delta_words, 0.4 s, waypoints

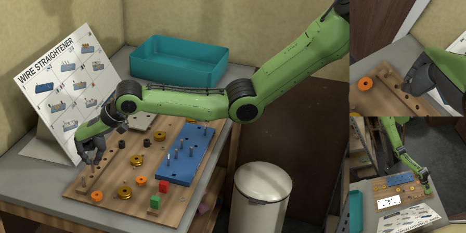R -206 732 886, 0 100 0, -100 0 8, 0, tips 15 36 124, 16 56 125, 7 45 62, -10 42 56. Base. Camera 808, 1 55 83, 100 -2 0

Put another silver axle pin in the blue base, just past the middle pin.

R right 147 up 24 away 69 cw 15t502512496i502488496m500500500r500500500 B500500500
